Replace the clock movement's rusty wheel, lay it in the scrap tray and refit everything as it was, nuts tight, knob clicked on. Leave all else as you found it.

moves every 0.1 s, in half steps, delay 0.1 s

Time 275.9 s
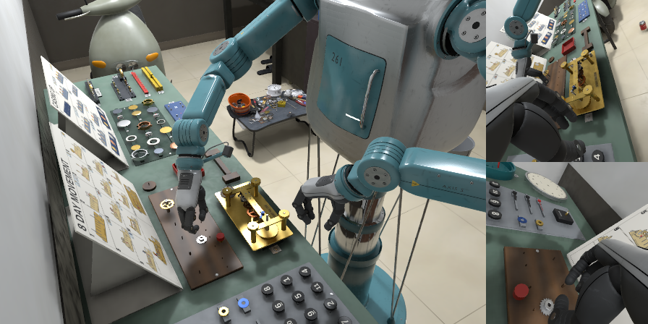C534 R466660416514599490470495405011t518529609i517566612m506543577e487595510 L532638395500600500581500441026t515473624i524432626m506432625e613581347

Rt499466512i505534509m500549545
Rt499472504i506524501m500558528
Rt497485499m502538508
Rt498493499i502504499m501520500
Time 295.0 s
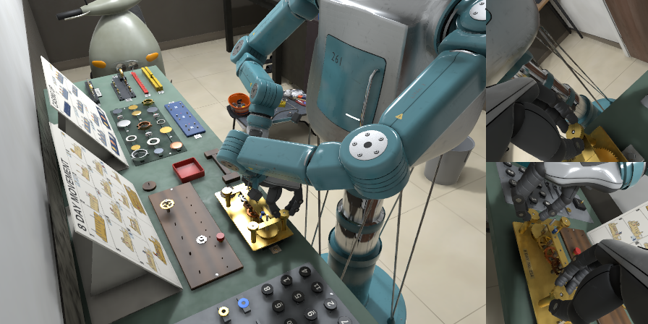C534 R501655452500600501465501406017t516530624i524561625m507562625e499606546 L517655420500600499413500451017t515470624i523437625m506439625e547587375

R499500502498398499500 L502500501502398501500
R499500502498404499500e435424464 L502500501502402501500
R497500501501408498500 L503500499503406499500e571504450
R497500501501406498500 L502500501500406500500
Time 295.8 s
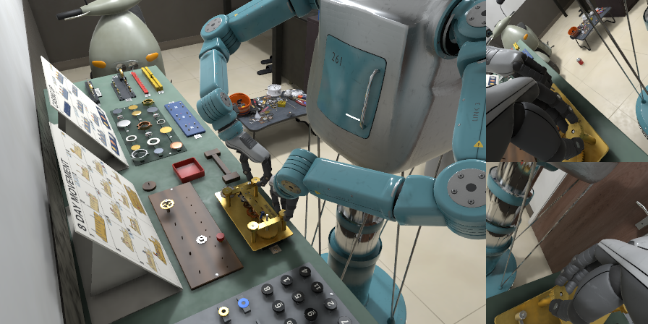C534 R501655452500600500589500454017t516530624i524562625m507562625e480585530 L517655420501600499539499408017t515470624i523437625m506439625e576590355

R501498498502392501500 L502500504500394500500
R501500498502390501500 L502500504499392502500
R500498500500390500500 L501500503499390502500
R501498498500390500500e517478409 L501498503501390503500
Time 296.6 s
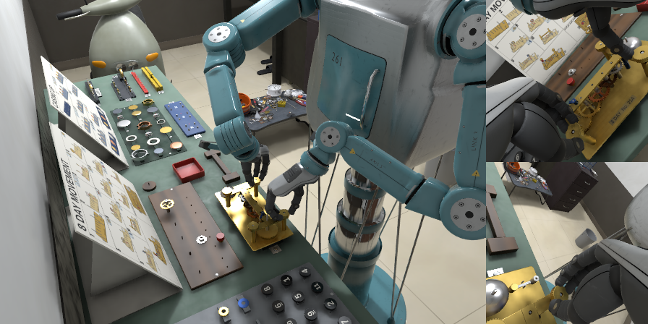C534 R501655452501600499546500589017t516530624i524561625m507562625e484580494 L517655420501600501592499538017t515470624i523437625m506439625e595618379

R501498498502444501500 L499498504497442501500
hold
R500500500500496500500
hold
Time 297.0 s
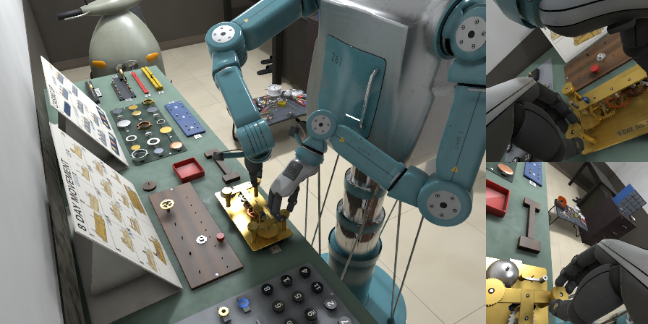C534 R501655452500600500513500599017t516530624i524561625m507562625e486578488 L517655420500600500573500568017t515470624i523437625m506439625e593624394

hold
R500498500499502502500t499510498i499496499 L499500502500502500500t502491498m500504499
R500498500499504502500t499504499i500498499m500498499 L499498502500504500500t501496499i500502499m500502499
R500498500500504500500t500499500i500501500m500501500 L499498502500504500500t500501500i500499500m500499500
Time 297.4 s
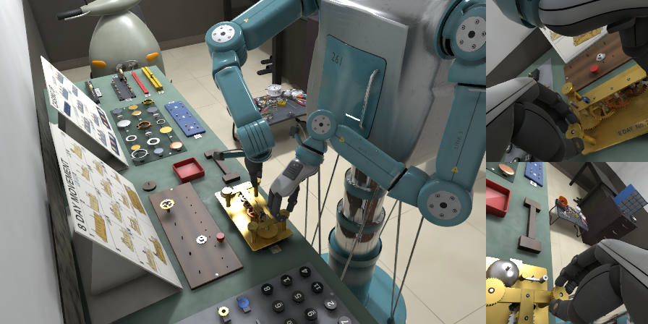C534 R501655452500600500513500599017t516530624i524561625m507562625e486578488 L517655420500600500574500568017t515470624i523437625m506438625e593624394

R500500500500512500500 L499500502500512500500t500501500i500499500
R500500500500548500500t500498500i500502500m500501500e494504513 L499500502500548500500t500502500i500498500m500498500
R500500500500586500500t500498500i500502500m500502500 L500500500500586500500t500502500i500498500m500498500
R500500500500604500500t500496500i500504500m500504500 L500500500500604500500t500503500i500497500m500497500e517446385
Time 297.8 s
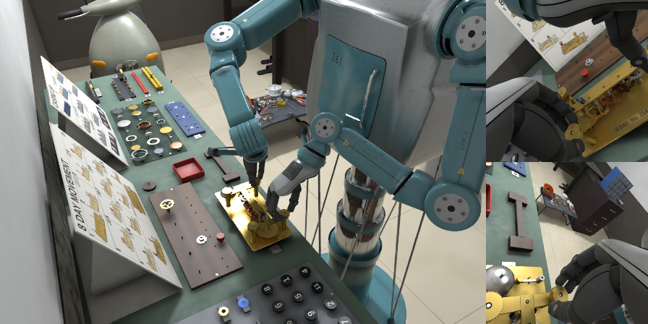C534 R501654452500600500536500593021t515528624i524563625m507564626e485579489 L517655420501600500588500548021t514472624i523435625m506436625e594623390

R500500500500608500500t500498500 L500500500503608499500t500501500i500498500
R500500500500608500500i500503500m500503500 L500500500503608499500m500497500
R499500502500608500500i500502500e479510583 L500500500503608499500m500496500
R499500502500608500500i500502500 L501500498501608498500t501501500i500499500
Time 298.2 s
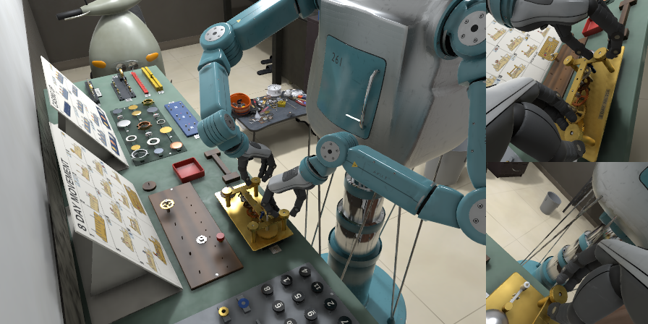C534 R501654452500600500592500540027t515525624i524567625m507568626e481583502 L517655421501600499596499472026t514474624i523433625m506433625e595610367

R500500500498608499500 L499498497502608501500
R500502500498606499500e495506599 L498498496502606501500m501500500
R499502502500602500500 L497498498501604498500
R499500502500602500500 L497500501501604498500i500499500
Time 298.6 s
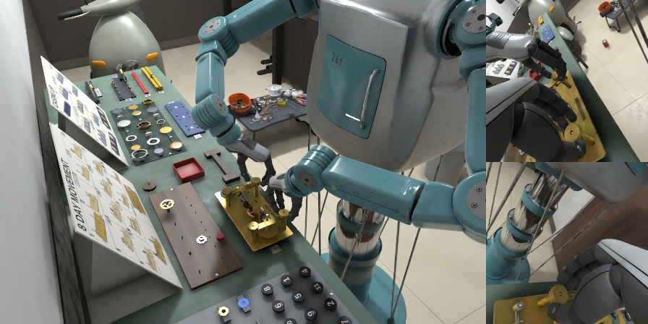C534 R501654452500600500593500463028t515525624i524569625m507569626e479584522 L517655420500600499549499413028t515474624i524432625m506431625e584595356

R502500501500602500500e514510585 L497500501501604498500
R504500501498600499500e535538580 L500498500501604498500
R506500499498600499500e561570574 L500498500501602498500
R502500501500600500500e572578557 L500500500500600500500
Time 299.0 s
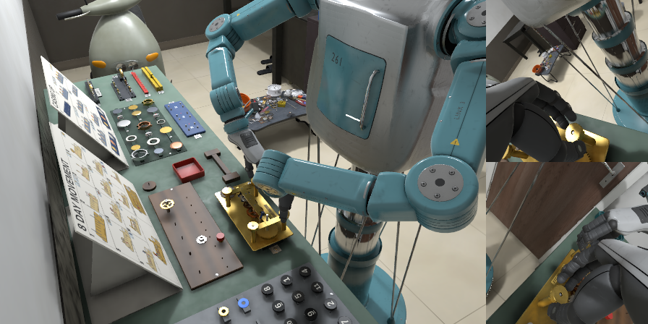C534 R501654452500600500544500410028t515525624i524569625m507569626e482587540 L517655420500600500475500403028t515474624i524431625m507432625e568592360

R499502502502602501500 L499500502500602500500
R497502501501606503500 L500500500500604500500
R498500499499608502500 L500500500500606500500
R498500499499610502500 L500500500499608502500
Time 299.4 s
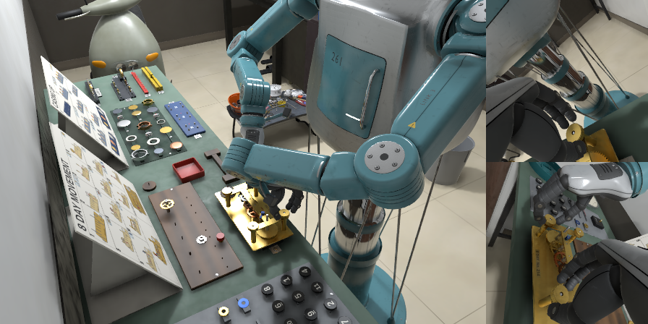C534 R501654452500600500471500404028t515525624i524569625m507569626e497603548 L517655420500600501416501446028t515474624i524431625m507432625e552589371

R501500498502610501500 L500500500499608502500
R503500499502610501500 L500500500500608500500e454472546
R503502499502610501500 L500500500500608500500e457460538
R503502499502586501500 L498500499500586500500
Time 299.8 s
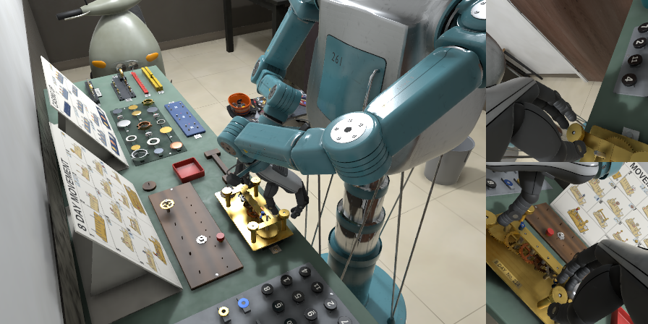C534 R501654452501600499412500453028t515525624i524569625m507569626e514618538 L517654420500600501402500522028t515474624i524431625m507432625e541585382

R504500501502544501500 L500500500500542500500
L502502501500510500500
R500502500503502499500
L499500502
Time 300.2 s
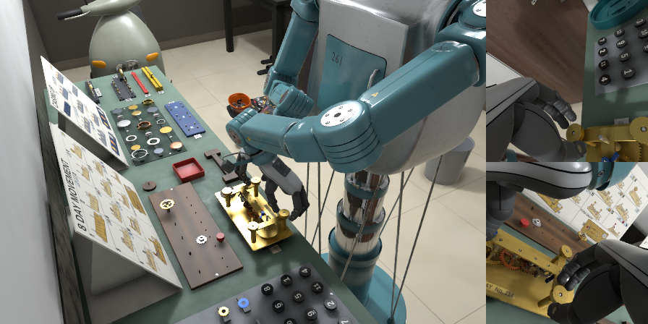C534 R501654452500600499402500481028t515525624i524569625m507569626e523623529 L517655420500600500413500549028t515474624i524431625m507432625e538581386

hold
Rt500502500i500497500m500496499 L500500500t500499500i500501500m500502500
R501500498500498500500t500504500i500495500m500494499 L500500500500498500500t500497500i500503500m500505500
R501500498500496500500t500504500 L500500500500496500500
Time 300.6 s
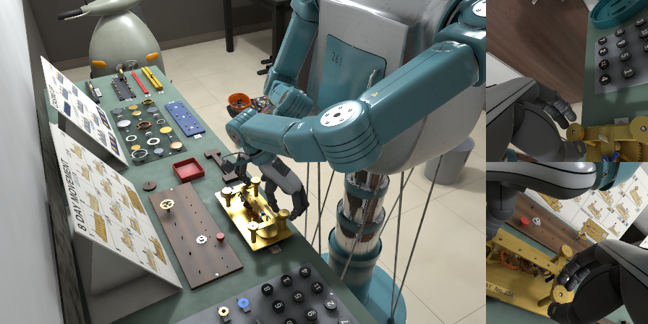C534 R501654452500600500402500482026t515526624i524567625m507567625e523623528 L517654420500600500413500549027t515474624i524432625m507432625e538582386

R500500500500496500500t500504500i500495500m500495500 L500500500500496500500i500503500m500505500
R500500500500496500500t500501500i500496500m500501500 L500500500500496500500t500498500i500503500m500504500
R500500500500496500500t500502499i499499499m499499499 L500500500500496500500t500498501i500503501m499500500
R502500501500488500500t500504499m499498499 L500500500500488500500t500500501i500503501m500499500
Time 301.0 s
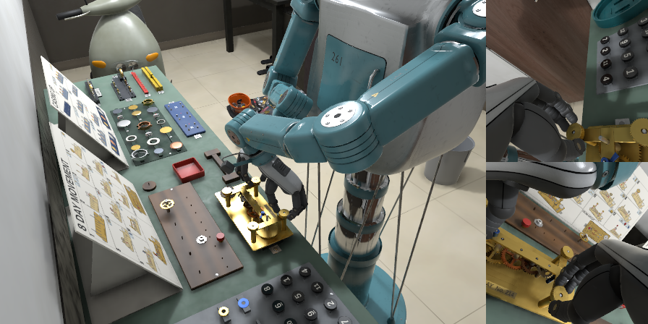C534 R501654452500600500402500479020t515528624i524563626m507564625e522623529 L517654420501600500411500546021t515472624i524435625m507437626e538582386

R500500500500452500500t500505499i499499499e461482541 L500500500500454500500t500501500i500499500m500501499
R500500500500416500500t500506499i499497500m500497499 L500500500500416500500t500496499i500501499m500504499
R499500502500396500500t500506499i500497500m500497499 L500502500500396500500t501492498i500503499m500506499e530514460
R500500500501392498500t499508498i500497499m500497499 L498500499500392500500t501490498i499505499m500506499
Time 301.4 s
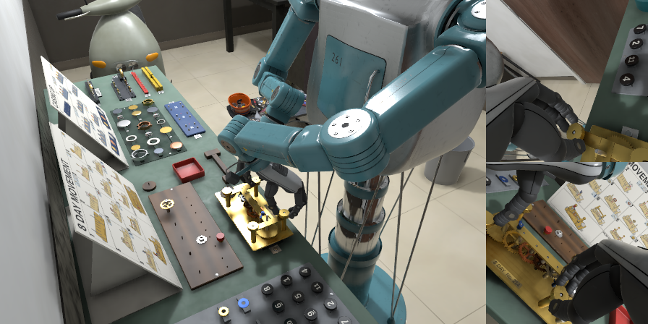C534 R501654452500600500420500441018t516530624i523563625m506563625e515619537 L517654421500600500400500506019t515471624i524436625m506438625e540584383

R500500500499392497500t499508498i500496499m500496499 L499500497500392500500t502490498
R500500500499392497500t499509497 L501500498500392500500t502489497i499505498m499506497
R500500500499392497500t499510497i499495499m500494498 L501500498500394500500e566512436
R500500500499394497500e421422484 L501502498500396500500
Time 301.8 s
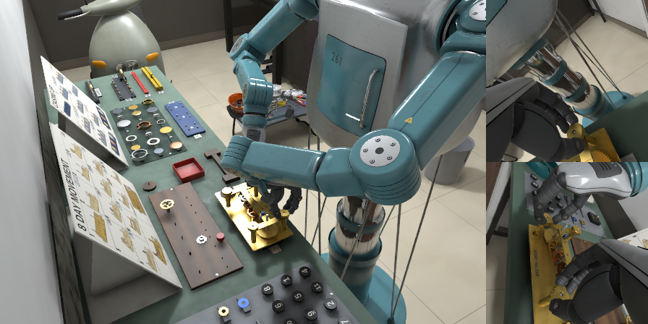C534 R501655452499600501486501401017t516531624i524562625m506563625e499605548 L517654421500600500426500433017t514470624i523438625m506439625e550587372

R498500499498398499500 L501500498500400500500m500505498
R498500499498402499500 L501500498502402501500
R498500499499400497500 L503500499502398501500
R498500499501394498500 L503500499500394500500
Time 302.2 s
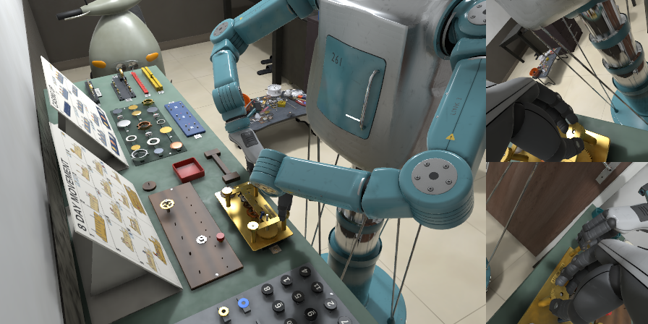C534 R501655452499600500556500417016t516531624i524562625m506562625e485592542 L516655420500600500490500400017t515470624i523437625m506439625e565589360

R501500498500390500500 L503500502500394500500e584520478
R501498498500390500500 L504500505502394501500e595558507
R501498498501390498500 L503500502501392503500e593576531
R501500498501390498500 L503500502499392502500
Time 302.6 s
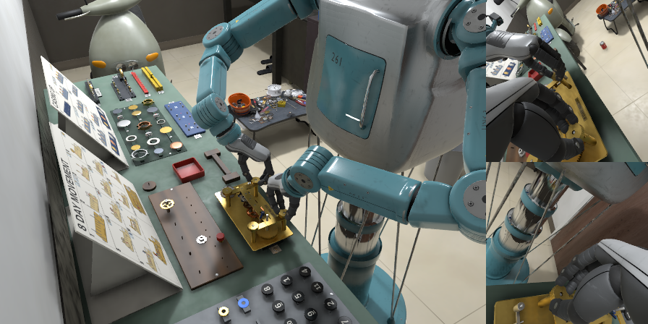C534 R501655452500600499598500481016t516531624i524562625m506562625e481589524 L517655420501600500563499422017t514470624i523438625m506439625e583595356

R501500498500390500500e506480397 L502500504499392502500
R501498498502390501500 L501500503499392502500
R501498498501390503500e516476414 L501500503499390502500
R501500498501390503500 L501500503499390502500
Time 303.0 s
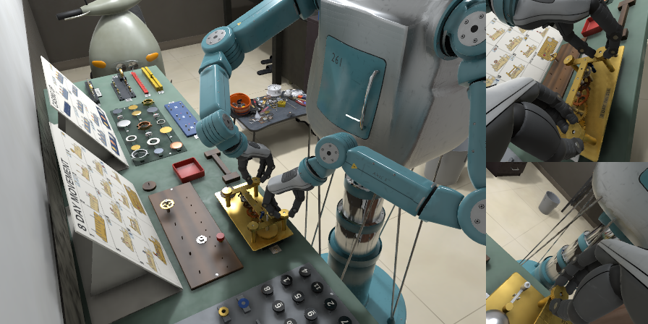C534 R501654452501600500583500556016t516531624i524562625m506562625e482586503 L517655420501600500599499490017t514470624i523438625m506439625e595610367

R501500498502390501500t498509497 L499500504499390502500
R501498498502392501500e514480449 L499500504499392502500
R501498498502422501500 L499498504497422501500
R500500500502464501500 L499498504497466501500
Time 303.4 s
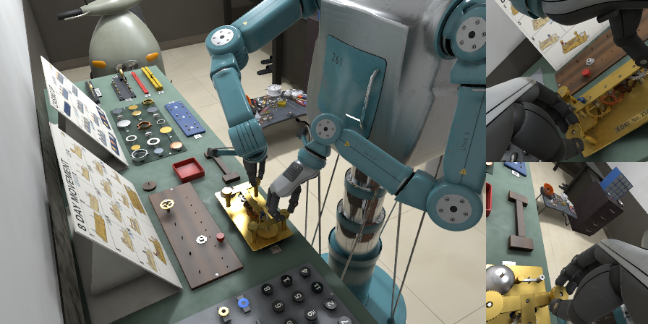C534 R501654452501600500521500598016t516531624i524562625m506562625e486581491 L517655420500600501578499562017t514470624i523438625m506439625e595623390

Rt498507499i499497499m501496499 Lt504489497i499504499
Rt498506499
L498500503500500500500
Rt499504499i500498500m500497499 Lt502493499i500503500m500503499
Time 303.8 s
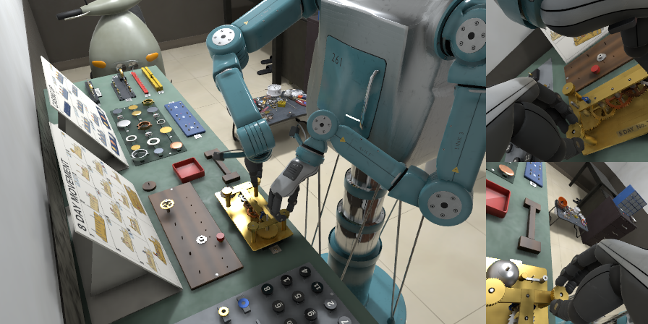C534 R501654452500600501512499599017t515530624i524562625m507563625e486580489 L517655420500600500573500568017t515470624i523437625m506439625e593625396

R501500498500502500500t500501500i500499500m500499500 L498498503500502500500t500498500i500501500m500501500
R501500498500504500500t500499500i500501500m500501500 L498498503500506500500t500501500i500499500m500499500
R500500500498504499500i500501500m500501500 Lt500501500m500498500
R500500500498516499500t500498500i500502500m500502500 L498500503500518500500t500502500i500498500m500498500
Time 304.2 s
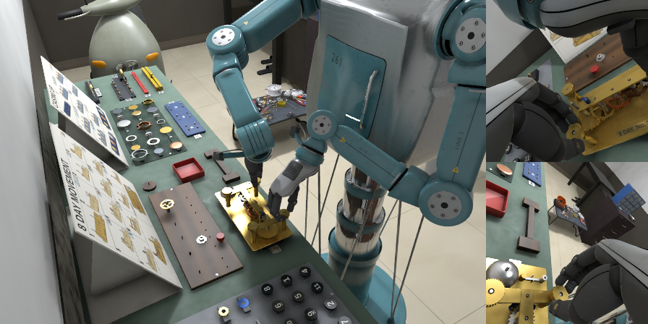C534 R501654452500600500514499599019t515529624i524563626m507564626e486581489 L517654420500600501574499567019t514472624i523437625m506438625e593625395

R500500500499554502500t500497500i500502500m500503500 L499500502500556500500t500502500i500497500m500497500
R500500500502590501500t500496500i499504500m499504500 L500500500500592500500t500503500i500497500m500497500e520458397
R500500500500606500500t500498500 L500500500500606500500i500499500
R500500500500608500500i500503500m500502500e481514562 L500498500500608500500t500501500i500499500m500498500
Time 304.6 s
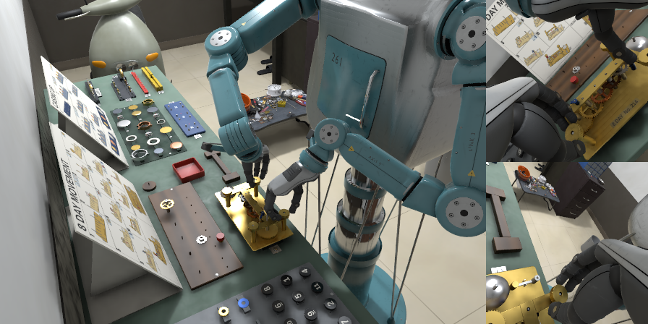C534 R501654452500600500557500582026t515526624i524567626m506567626e485583493 L517655420501600500596499527025t514474624i523434625m506435625e596621384

R499500502500608500500 L502498501502610501500t501500500i500499500m500497500
R499500502500608500500t501499500 L500500500502610501500
R499500502500608500500e487514596 L500500500503610499500t501500500i500499500
R500500500500608500500 L498498499501608498500
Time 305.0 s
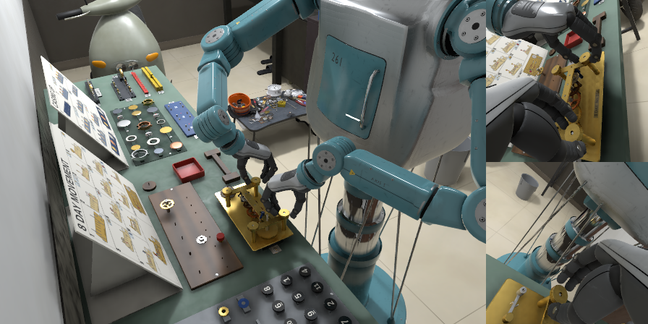C534 R501654452500600500599500517028t515525624i524569626m506569626e481586508 L517655421500600499587499450028t515475624i523433625m506432625e594606363

R500500500500606500500 L497498498502606501500i500499500
R499502502500604500500e503504597 L498500499502604501500
R499502502499606502500 L500500500501606498500
R502500501498606499500 L499498502501610498500
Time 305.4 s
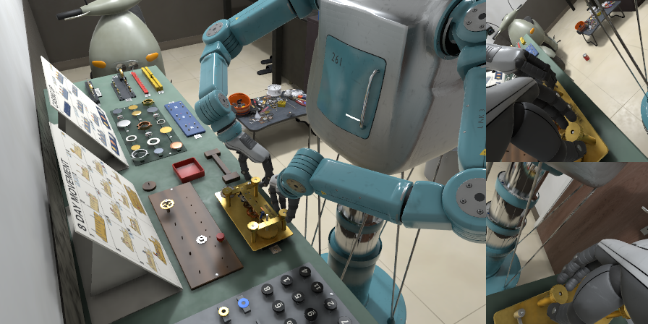C534 R501654452499600501582501443029t515525624i524569626m506569626e481588529 L517655420500600499528500404028t515475624i523432625m506432625e580595356

R504500501498606499500e542538580 L499498502501610498500
R503500499498608499500e571574569 L499500502500610500500
R502500501500610500500 L502500501500610500500
R499500502501610503500e578576525 L500498500500610500500
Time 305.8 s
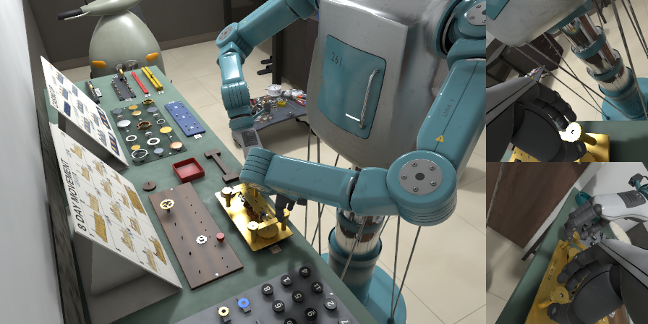C534 R501654452501600500518500402029t515525624i524569626m506569626e489595545 L517655420500600500450500413028t515475624i523432625m506432625e562592364

R498500499501610503500 L500500500498610499500
R498502499499610502500 L500500500497608501500
R498500499499610502500 L500500500499608502500
R501500498502610501500 L500500500500610500500e449468549
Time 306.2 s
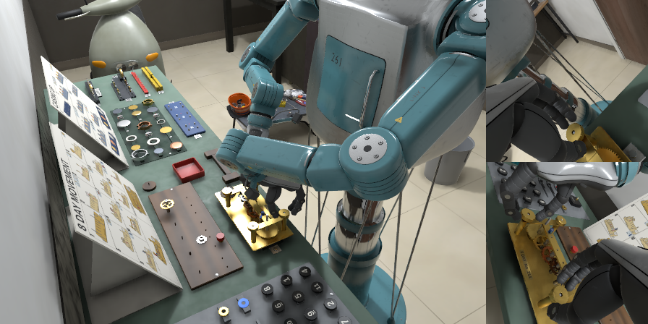C534 R501654452501600499443500418029t515525624i524569626m506569626e506611546 L517654420500600501403500475028t515475624i523432625m506432625e547589376

R503502499502610501500 L500500500498608499500e453460543
R502502501502600501500 L498500499497598501500
R503500502504562501500 L500500500500560500500
R504500501504524501500
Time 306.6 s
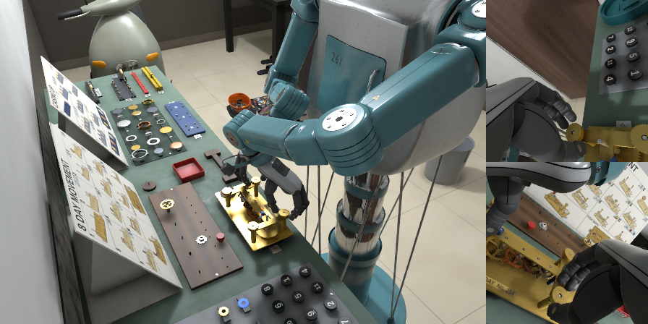C534 R501654452500600498403500477029t515525624i524569626m506569626e523623531 L517654420500600500411500546028t515475624i523432625m506432625e538583385

R501502498 L500500500500502500500
hold
hold
hold
R500500500500498500500t500503500i500496500m500496500 L500502500500498500500t500497500i500502500m500503500
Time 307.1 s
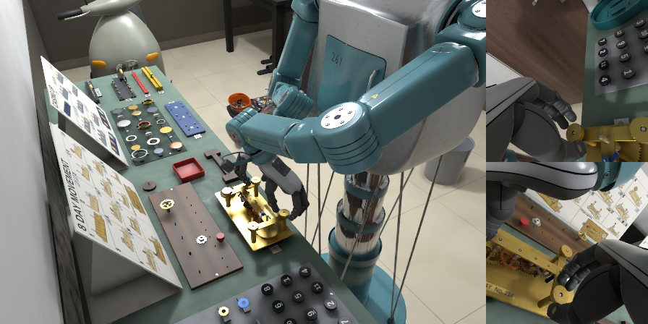C534 R501654452500600500402500482029t515525624i524569626m506569626e526625528 L517654420500600500413500549028t515475624i523432625m506432625e538582386

R500500500500496500500t500505500i500494500m500494500 L500502500500496500500t500495500i500504500m500505500
R500500500500496500500i500494500 L499500502500496500500
R500500500500496500500t500504500i500495500m500495500 L500500500500496500500t500496500i500504500m500505500
R500500500500496500500t500501499i500499499m500499499 L500500500500496500500t500501500i500504500m500504500
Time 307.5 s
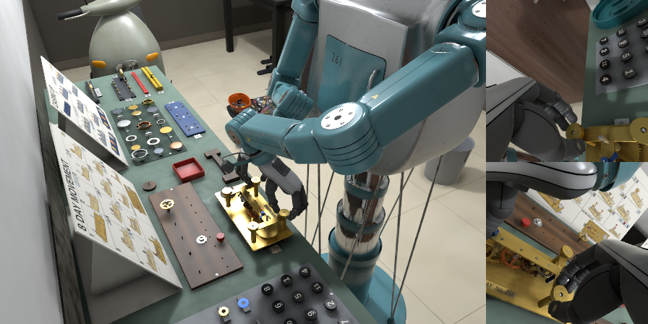C534 R501654452500600500402500480020t516528624i524564626m506564626e525624528 L517654420500600500412500547021t515471624i523435625m506436625e538583386

R500500500500488500500t500505499i499497499m500497499 L500500500500488500500t500500499i500502500m500501500
R500500500500452500500t500510497i499496498m500495497e460480543 L500500500500452500500t500495499m500501499
R500500500500412500500t500511497i499495498 L500500500500414500500t501490498i500502499m500503498
R500500500499394497500t500511497i499494499m500494498 L500500500500394500500t501489498m500504498e531516458
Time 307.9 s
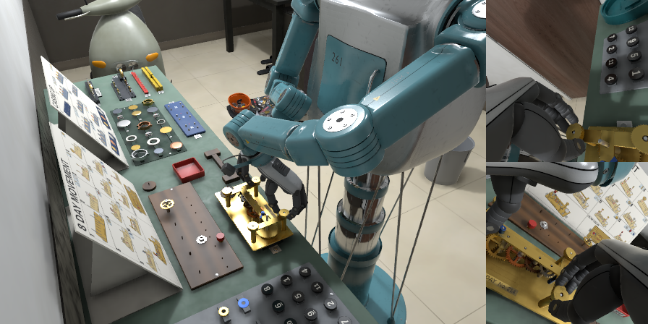C534 R501654452500600500407500464018t516529624i524562625m506563625e522623532 L517654420500600500406500533020t515471624i524437625m506437626e539583385

R500500500499390497500i499495499 L500502500500390500500t502493498m500503499
R500500500498388499500 L501500498500388500500t503492498i499503499
R500500500498388499500 L501500498500388500500t503491498i499504499m500503499e564516435
R500500500501390498500 L501500498500392500500t503490498i499505499
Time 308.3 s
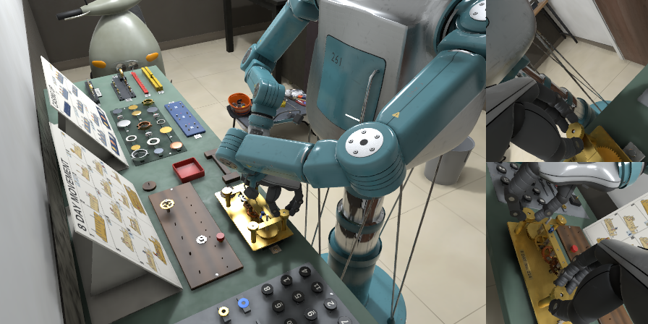C534 R501654452500600501460500409017t516530624i524561625m507562625e505610547 L517654421500600499410500456017t514469624i524436625m506438625e547587375

R500500500499392497500 L503500499502394501500
R500500500499394497500e419418458 L503500499502394501500t503489497i499506498m500504499e583508441
R499500502499394497500e429426438 L503502499502394501500
R497500501501394498500 L502502501500394500500
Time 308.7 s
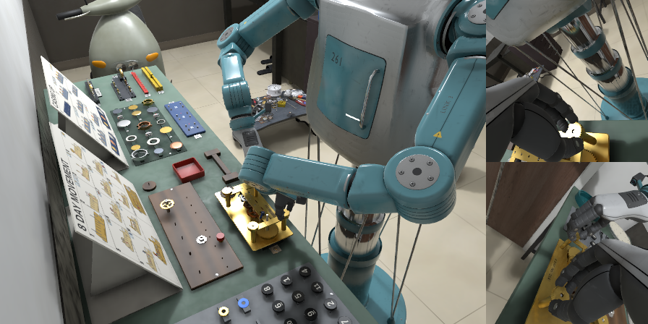C534 R501654452500600500537501407017t516529624i523561625m507562625e488594544 L516654420500600499468499405017t514469624i524437625m506438625e563590362

R498500499498394499500 L503500502500394500500
R500500500498392499500 L505500503502394501500e586530484
R501500498501390498500 L504500505502392501500e600568518
R501500498503388499500 L502500504501390503500e594584543
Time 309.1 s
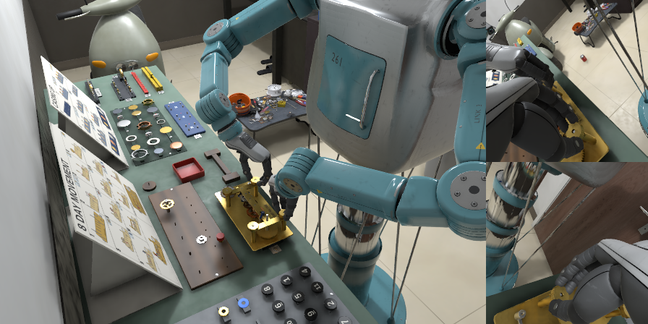C534 R501654452500600499591500459017t516530624i523561625m507562625e481588527 L517654420501600499544499410016t514469624i524437625m507439625e580592355

R501498498500388500500 L502500504499388502500
R501500498500388500500 L501500503499388502500t504488497
R501500498502388501500e516482407 L499500504501390503500
R501496498502420501500 L501496503501420503500
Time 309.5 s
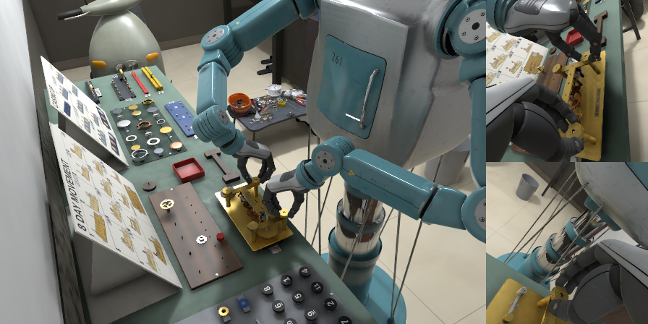C534 R501654452501600499593500537017t516530624i524561625m507562625e482586506 L517655420502600500595498469016t514469624i524437625m506439625e595609366

R501494498502464501500 L501494503499464502500
R501494498 L498494503
L499496504499500502500
L499496504
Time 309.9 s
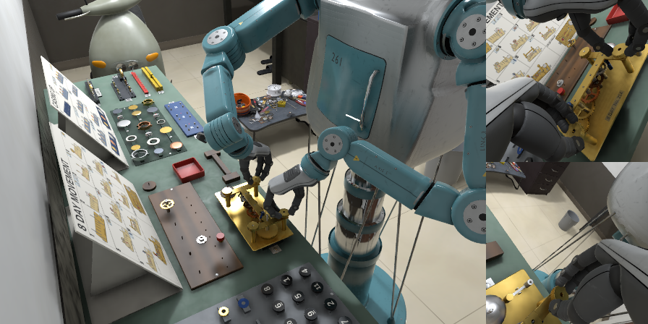C534 R501654452500600500573500568017t516530624i524561625m507562625e483584498 L517654420501600500600499505017t515469624i524436625m506439625e597616374

hold
hold
R500494500 L498492503
R500490500 L498488503
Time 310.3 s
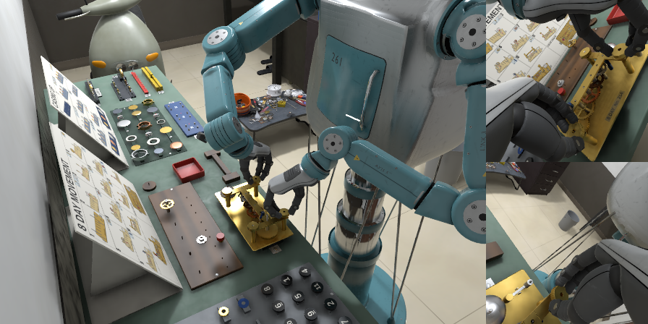C534 R501654452500600500574500568017t516530624i524561625m507562625e483584498 L517654420500600500600500505017t515469624i524436625m506439625e597616375

R500486500 L498484503
R500484500 L499480504
R500478500 L501476503t502491497m500502499
R500474500500506500500 L496474499t502493498i499505499
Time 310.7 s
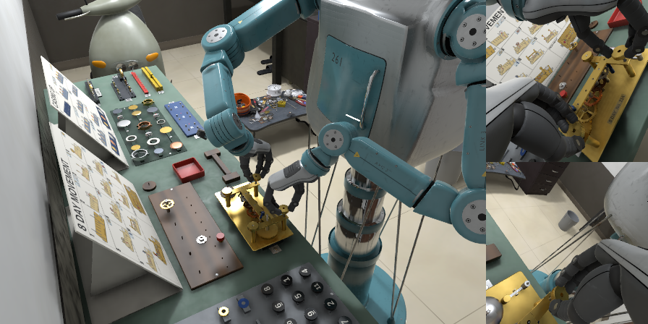C534 R501651452500600500574500568017t515530624i524561625m507562625e483583499 L517651420500600500600500505016t516469624i524436625m506439625e596616374

R500482500500542500500 L476482486498504499500
R499494502500584500500 L455492471500508500500
R499500502500604500500e485512585 L434498459500510500500t500493498m500501500
R499500502500608500500 L422500451500512500500
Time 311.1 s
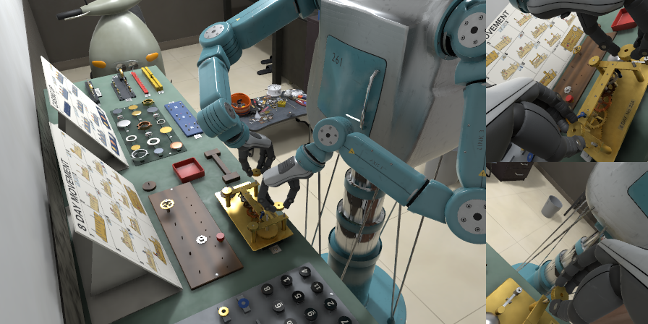C534 R501647452500600500590500543017t515530624i524561625m507562625e480583506 L512647417500600500600500502017t517469624i523435625m507439625e592614373

R500500500500608500500 L417500447500514500500
R500502500500608500500e499506599 L416500446500514500500t501491498i499507498m500503499
R500500500498608499500 L414498448500514500500t501490497
R499500502498606499500 L414500448501514503500t501489497m499504498
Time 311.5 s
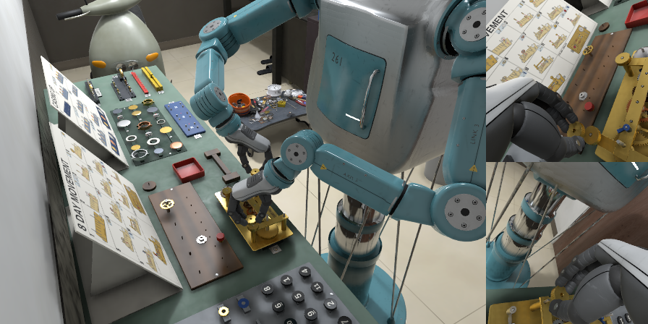C534 R501647452499600501594501466017t515530624i524561625m507562625e479585525 L495648407501600500600499492017t516469624i523436625m507438625e582609369

R502500501500604500500 L422514451501516503500
R501500498500600500500e532530566 L433532456500516500500
R483500486498572499500i500497499m499494497e534544536 L456558472500514500500m500503499
R457500475498542499500e517530500 L484578489499514502500
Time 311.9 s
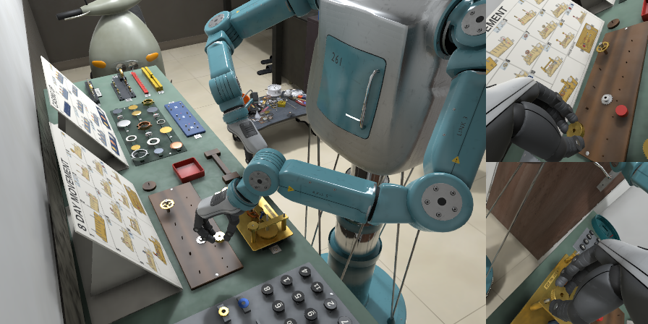C534 R501647452500600501545501411017t515530624i524561625m507562625e483587542 L478651397501600500598499481016t516468624i523436625m506439625e570604369

R434500459500528500500 L499578497499512502500
R422500451500528500500 L501564498499508502500
R416500446499530502500 L500544500t500492498m500502499
R413500447499530502500 L502530501500502500500t500493499i499506499m500501500
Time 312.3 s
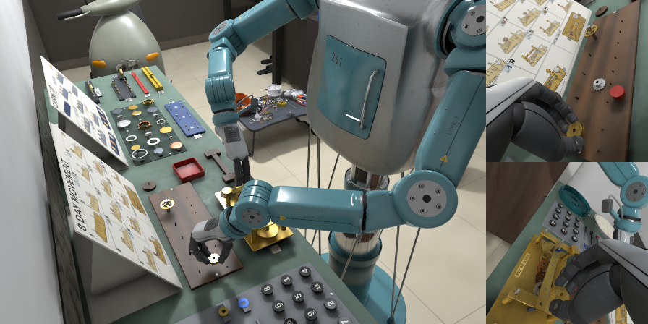C534 R488647444501600500519500402017t515530624i524561625m506562625e484591538 L476666395500600500596500473016t516468624i523436625m506439625e568606373

R413498447499530502500 L502516501
R416502446500530500500 Lt501493498
R422512451500532500500 Lt501492497m500502499
R432530458501532503500 Lt502491497i500506498
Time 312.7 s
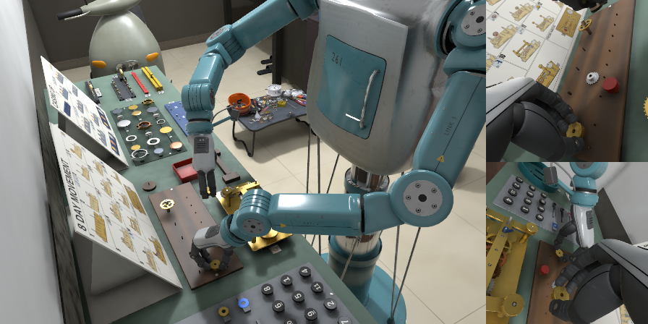C534 R470647433501600500497500400017t515530624i524561625m506562625e483592527 L476669395500600500596500472017t515469625i523436626m506438625e568607374

R455558474501532503500 Lt502490497m500503499
R481580489499530502500 Lt502489497i499507498
R497580498499524502500e525532485
R502566501499518502500
